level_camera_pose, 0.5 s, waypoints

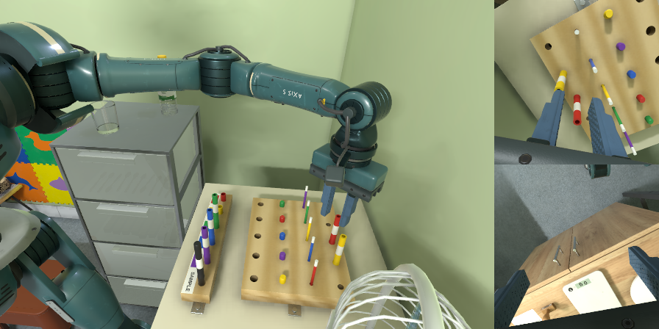R -314 171 -75, 0 100 0, 38 0 92, 110. L 169 356 388, -1 100 0, -70 0 72, 28. Base. Camera 483, 1 54 84, 100 -2 0
R422543231500600500538500592110 L542589347499600500430500572028 B500500500

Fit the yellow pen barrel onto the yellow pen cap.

L548595345500600500430500572028
